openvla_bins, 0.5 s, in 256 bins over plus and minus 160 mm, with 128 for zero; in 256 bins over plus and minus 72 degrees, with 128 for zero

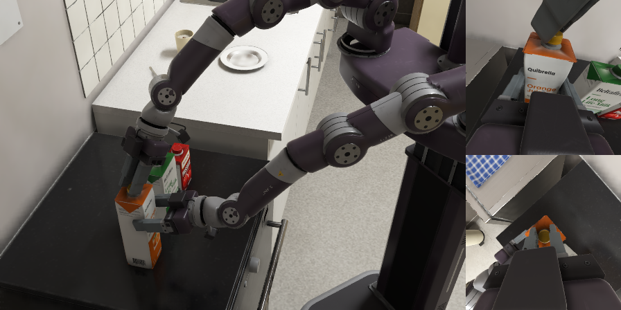R -224 66 1241, -37 89 27, -70 -46 55, 26. L -200 134 1295, -93 6 36, 24 -62 74, 68. Camera 1092, -1 -77 -64

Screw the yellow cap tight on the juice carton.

126 126 128 129 175 169 46 128 128 128 128 128 128 168
